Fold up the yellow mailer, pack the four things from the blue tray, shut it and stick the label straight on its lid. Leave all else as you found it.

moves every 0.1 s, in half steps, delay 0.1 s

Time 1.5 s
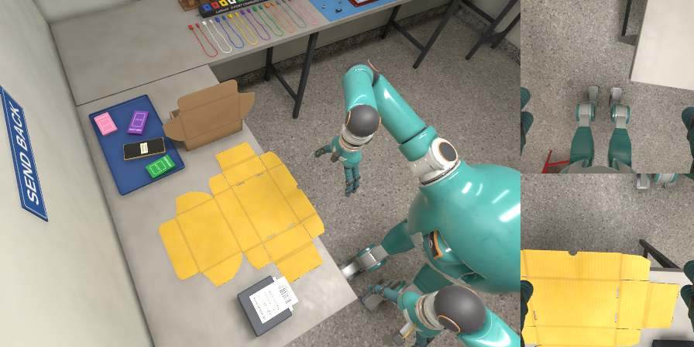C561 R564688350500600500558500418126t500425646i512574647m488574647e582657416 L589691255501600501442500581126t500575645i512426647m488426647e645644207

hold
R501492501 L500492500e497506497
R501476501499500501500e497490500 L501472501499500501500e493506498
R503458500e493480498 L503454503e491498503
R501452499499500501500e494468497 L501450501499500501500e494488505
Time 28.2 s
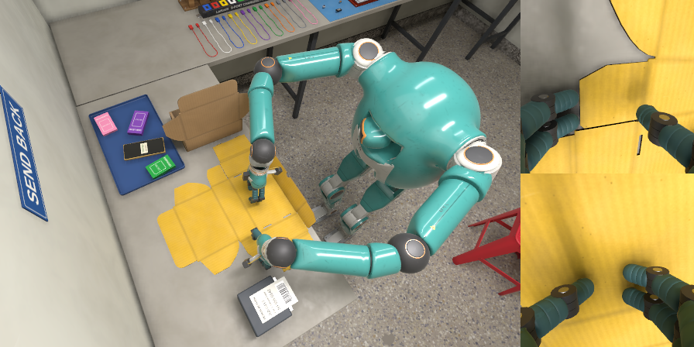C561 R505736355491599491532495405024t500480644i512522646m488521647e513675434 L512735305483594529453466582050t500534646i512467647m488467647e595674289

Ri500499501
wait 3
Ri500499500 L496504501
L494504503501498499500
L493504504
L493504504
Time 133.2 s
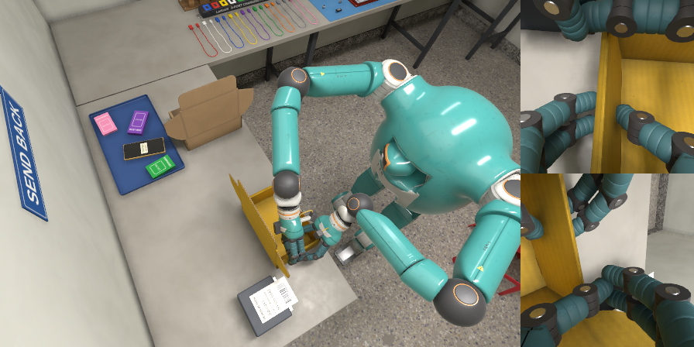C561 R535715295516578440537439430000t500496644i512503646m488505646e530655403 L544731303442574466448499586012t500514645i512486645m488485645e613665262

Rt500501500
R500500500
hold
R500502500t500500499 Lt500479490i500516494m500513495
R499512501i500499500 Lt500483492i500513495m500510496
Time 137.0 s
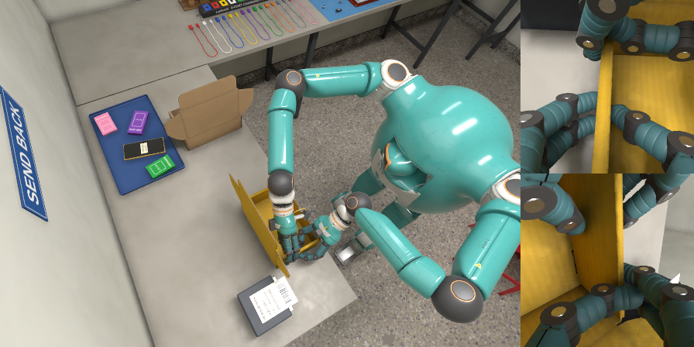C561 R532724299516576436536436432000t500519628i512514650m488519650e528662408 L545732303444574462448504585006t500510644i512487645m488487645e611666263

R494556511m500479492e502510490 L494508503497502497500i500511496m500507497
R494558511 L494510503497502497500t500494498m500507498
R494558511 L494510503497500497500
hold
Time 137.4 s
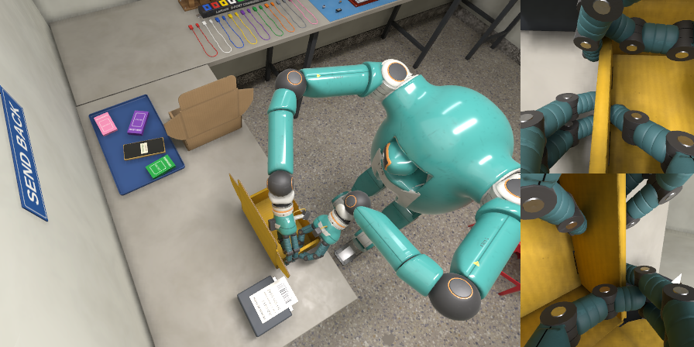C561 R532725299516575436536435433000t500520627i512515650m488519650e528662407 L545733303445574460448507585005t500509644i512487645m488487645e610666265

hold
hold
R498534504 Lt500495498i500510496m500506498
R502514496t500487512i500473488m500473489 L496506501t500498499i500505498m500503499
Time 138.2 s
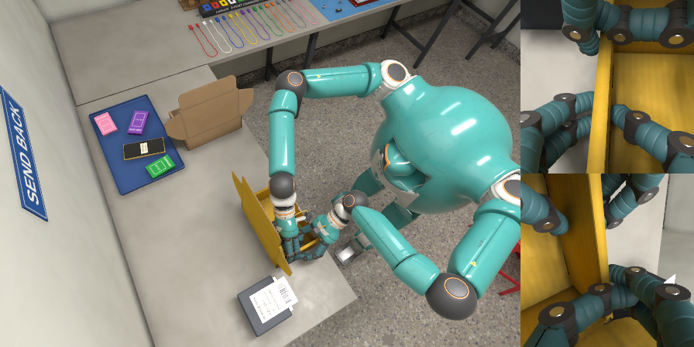C561 R533720296516578440536438430000t500514632i512502646m488504645e529659404 L544733303446574460448508585009t500512644i512485645m488485645e610666265

R504444510504502502500t500491508i500490494m500491495 Lt500508500i500495500m500496500
R497442538507504502500t500473513i500512500m500511501 L501498499t500508501i500497501m500497501
R489454570510506502500t500461512i500524501m500517501 L503486500i500498501m500498501
R484470591513506502500i500522502m500524502e501456571 L506472503i500499501
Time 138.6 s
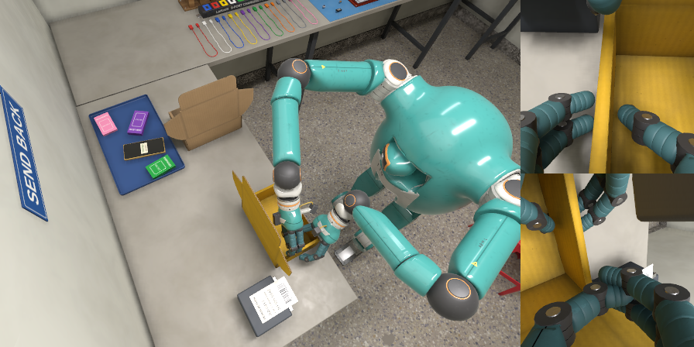C561 R532708304513581443535442426000t500506636i512504644m488508645e530649411 L545731303445574460448507585021t500520645i512481646m488481646e610664264

R484478600514506503500t500468510 L508454506m500499500
R484474600514506503500t500485502i500512501 L508436506m500499500
R486472599514508503500t500492500 L511428506
R483470599516508502500t500496499 L514428500t500505500i500496500m500495500
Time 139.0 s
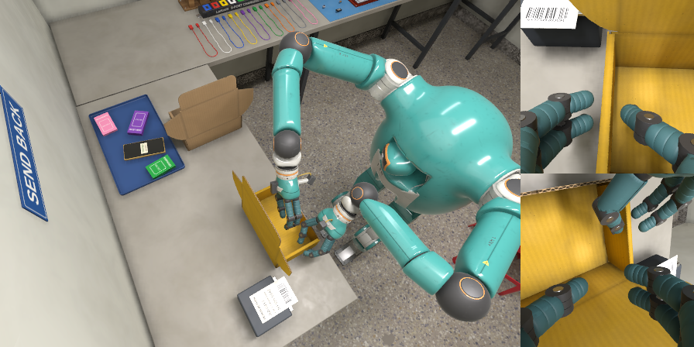C561 R529702325508586450532451419037t500472646i512526647m488527647e531641428 L546718304445574460448507585023t500520645i512480647m488480646e612657264

R483470596516506502500e519474570 L539442480504500493500t500509500i500492500m500492500e540452476
R483466596514506503500e523474569 L565458455509500486500
R486464596514508503500e525482570 L577468442512500483500
R484466597516508502500e526486566 L578474437513500482500
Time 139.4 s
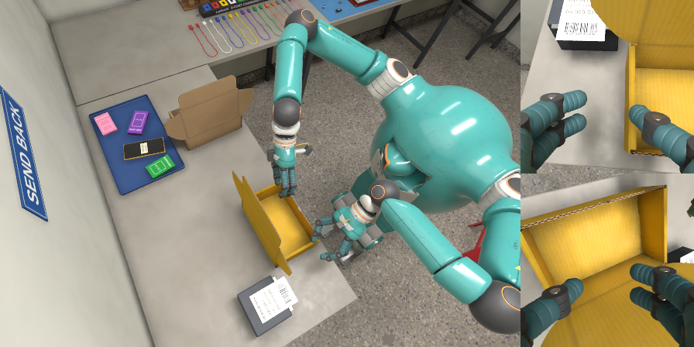C561 R525694347503591459529460413040t500471645i512528647m488527647e536636444 L559707297451580465449507586038t500529645i512473647m488473646e626648255

R481466597516508502500e528488562 L576480434513500482500
R481466597514508503500e529492560 L572486430512500483500
R483466596514506503500e531496559 L572492427510498482500
R483466596517506503500 L573496426510498482500
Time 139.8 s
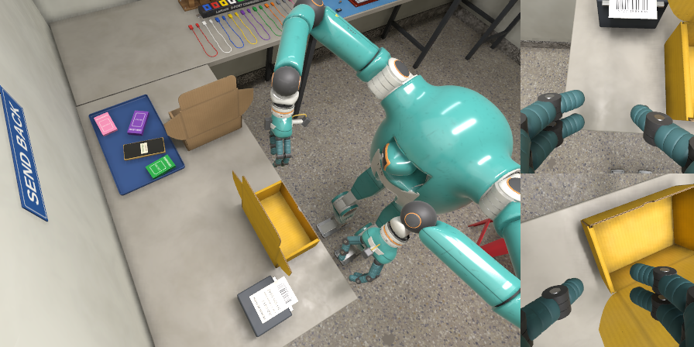C561 R521687368498595468525469408040t500470645i512528647m488528647e542634458 L575703282462588473449505586040t500529645i512472647m488472646e650644246

R483466596517508503500 L573498426510500482500
R482464594514508503500 L575496424512500483500
R481464597514508503500 L575496424513500482500
R483466599514508503500 L575496424512498481500
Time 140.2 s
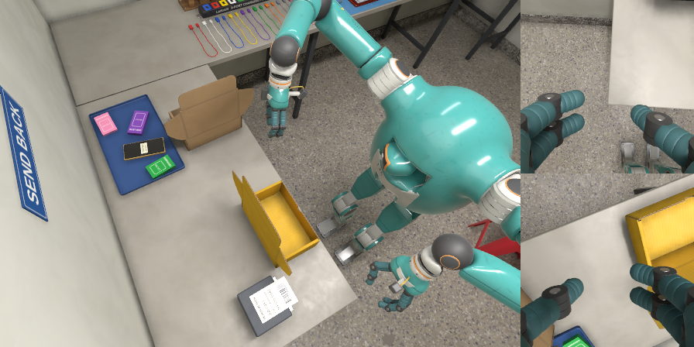C561 R517679389494598479520480404040t500470645i512528647m488528647e549636469 L592702267473595481450503586040t500529645i512472647m488472646e674644245

R483466596514508503500 L573496426510498482500
R482464594517508503500 L573498426512500483500
R481464597517508503500 L573496426512500483500
R483464596514508503500 L575496424510500482500
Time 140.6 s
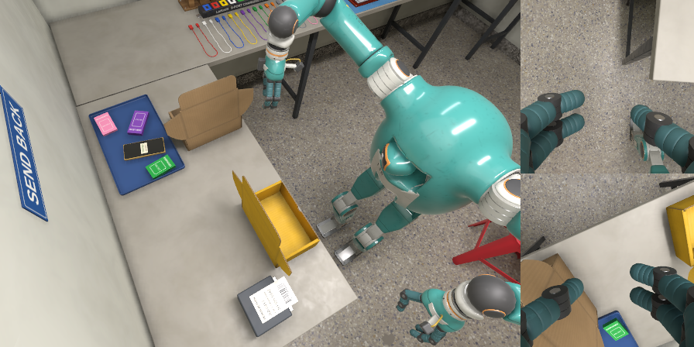C561 R513671411491599489515491402040t500470645i512528647m488528647e555638477 L608701251485598490449501586040t500529645i512472647m488472646e691644248

R483466596514508503500 L575496424510500482500
R485468589514506503500 L569498433510500485500
R490480556510504502500 L542498457506500489500
hold
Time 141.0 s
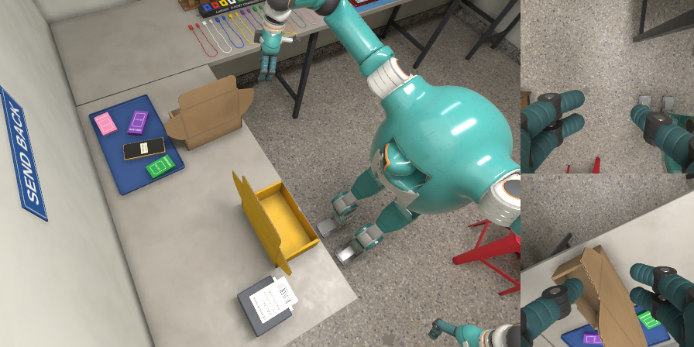C561 R510664428488599498511499401040t500470645i512528647m488528647e558640481 L623700238495600498449499586040t500529645i512472647m488472646e699644251

R499502501 L499502499
R499502499
hold
hold
R501492499 L500492500
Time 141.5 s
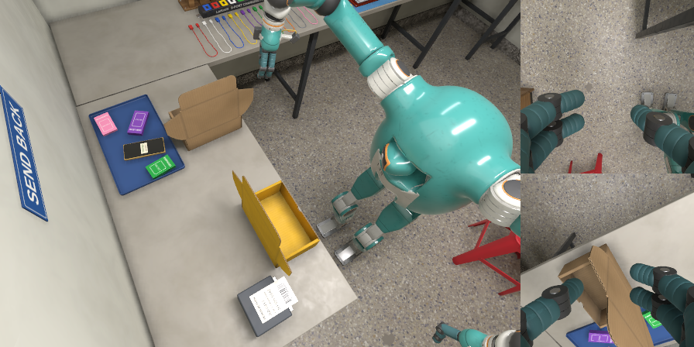C561 R510664429488599499511500401040t500470645i512528647m488528647e558640481 L623701238496600497450500586040t500529645i512472647m488472646e698644251

R504462496496498507500e506480503 L500474500500500503500e506478503
R506440495494498508500e508466503 L501460501e508462506
R503460500497500503500e501468501 L501462501e504460504
R494508503504502493500e487496495 L500490500e494478497
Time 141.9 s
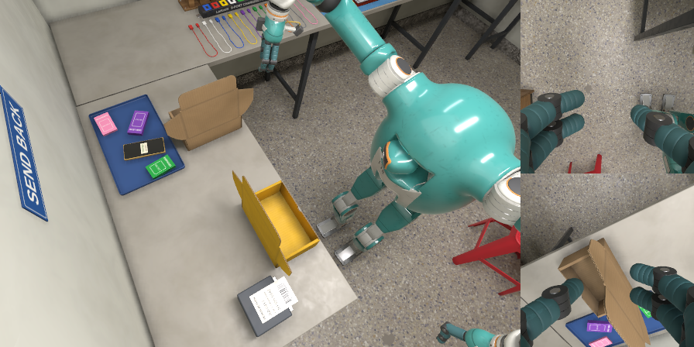C561 R511655428484599496512498401040t500470645i512528647m488528647e559634481 L623694238494600497450500586040t500529645i512472647m488472646e699638252

R490524501506502492500e480516491 L496506498502500496500e493496493
Re486516494 L499510499e495524489
Le499524493
R501498501
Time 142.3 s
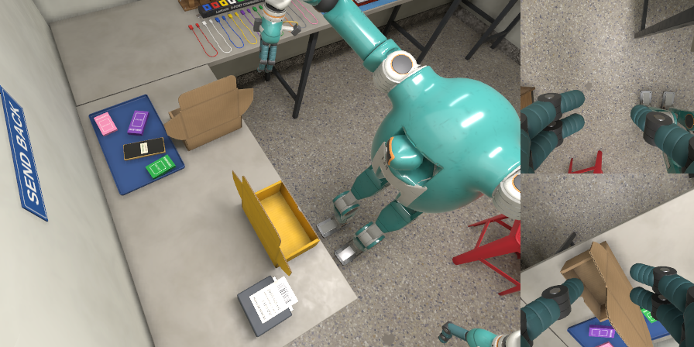C561 R509658428488599499511500401040t500470645i512528647m488528647e556637480 L622694238496600497450500586040t500529645i512472647m488472646e698639251

hold
hold
B501498501
B501494504
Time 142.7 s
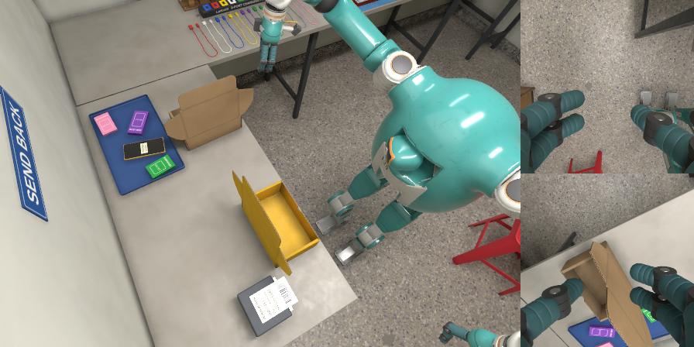C561 R509658428488599499511500401040t500470645i512528647m488528647e556637480 L623694238496600497450500586040t500529645i512472647m488472646e698640251

B502491506
B503487508
B504484510
B505481512
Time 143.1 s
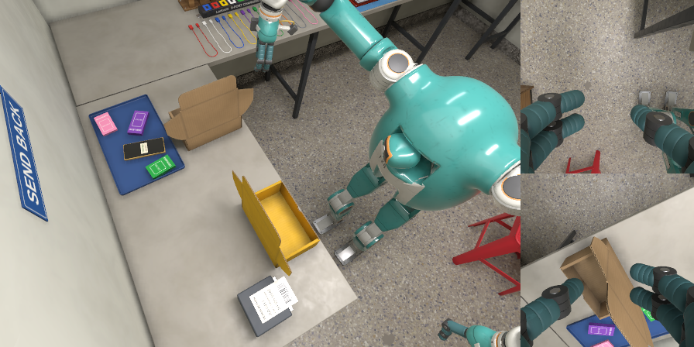C561 R505658429488599499513500401040t500470645i512528647m488528647e550637482 L622694241496600497448500585040t500529645i512472647m488472646e698640256

B506478514
B506475516
B507472518
B508470519
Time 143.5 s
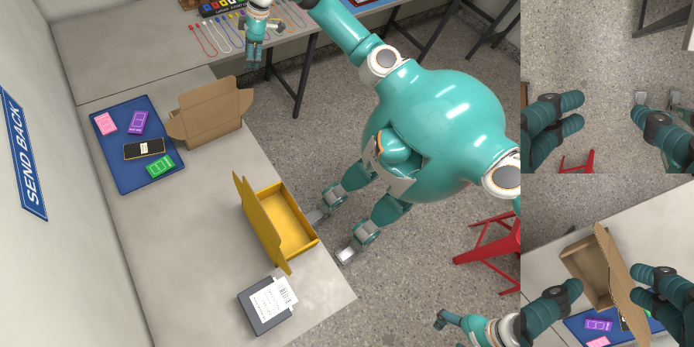C561 R496658429488599498517500401040t500470645i512528647m488528647e538637485 L621694247496600497444500583040t500529645i512472647m488472646e696640266

B509468520
B509466522
B509465523
B510463524
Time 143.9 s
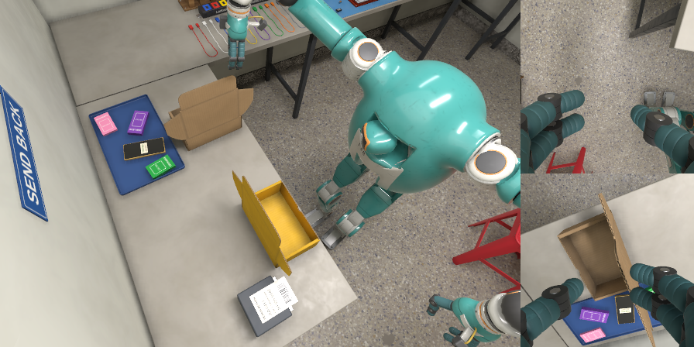C561 R483658430488599497523500403040t500470645i512528647m488528647e520637487 L619694255496600497439500579040t500529645i512472647m488472646e692640279

B510462524
L497500500 B510462525
B510461525
B510461525
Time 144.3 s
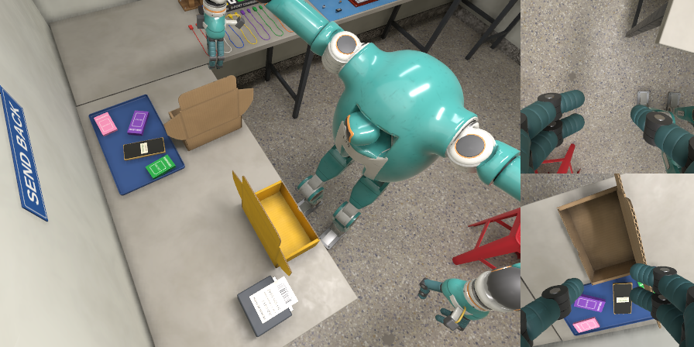C561 R467658429488599496530500405040t500470645i512528647m488528647e500637489 L616694265497600497433500575040t500529645i512472647m488472646e687640295

B510462524
B510462524
B510463524
B510464523
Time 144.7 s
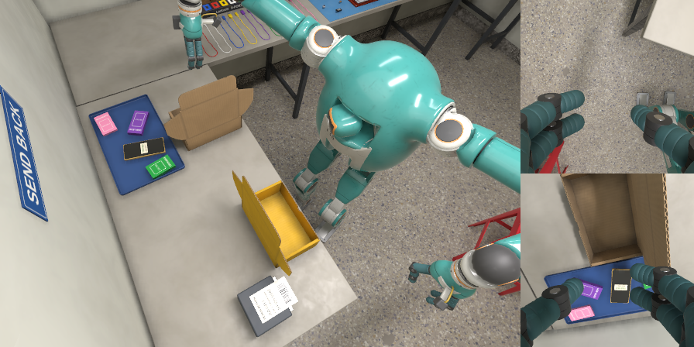C561 R452658427489599496537500407040t500470645i512528647m488528647e480637490 L612694275497600496428500569040t500529645i512472647m488472646e681640309

B509465522
B509467521
B508469520
B507472519
